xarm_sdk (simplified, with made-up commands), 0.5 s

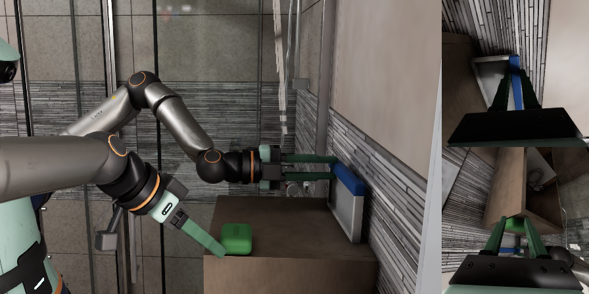R 445 -48 23, 57 42 -71, -60 80 0, 40. L 666 152 92, 100 2 0, 0 1 100, 21. Camera 494 -663 319, -5 97 -22, 100 5 0
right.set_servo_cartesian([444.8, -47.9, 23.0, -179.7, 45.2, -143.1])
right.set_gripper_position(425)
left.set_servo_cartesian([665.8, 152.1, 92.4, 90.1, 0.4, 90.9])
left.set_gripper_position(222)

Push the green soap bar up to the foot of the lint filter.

right.set_servo_cartesian([487.4, -20.2, 22.0, -180.2, 44.8, -143.5])
left.set_servo_cartesian([666.2, 152.7, 91.6, 90.1, 0.4, 90.7])
left.set_gripper_position(117)
